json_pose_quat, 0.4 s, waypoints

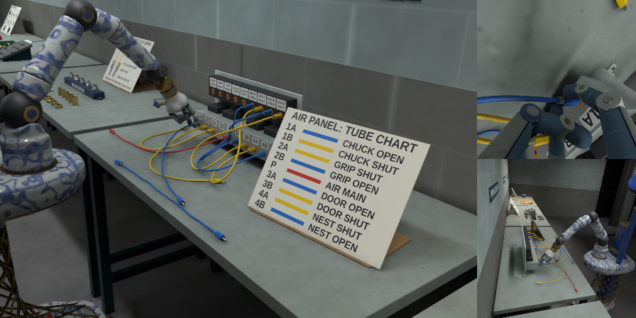R 664 76 72, 51 -1 -86, 86 0 51, 27, tips 0 28 103, 16 9 147, -16 9 147. Base. Camera -236 -1452 609, 56 75 -36, 81 -59 2
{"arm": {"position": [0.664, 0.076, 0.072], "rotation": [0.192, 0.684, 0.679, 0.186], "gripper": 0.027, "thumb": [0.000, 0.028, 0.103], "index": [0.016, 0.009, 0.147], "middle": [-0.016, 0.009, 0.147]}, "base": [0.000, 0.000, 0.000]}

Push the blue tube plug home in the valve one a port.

{"arm": {"gripper": 0.014, "index": [-0.009, -0.004, 0.133], "middle": [0.009, -0.003, 0.133]}}
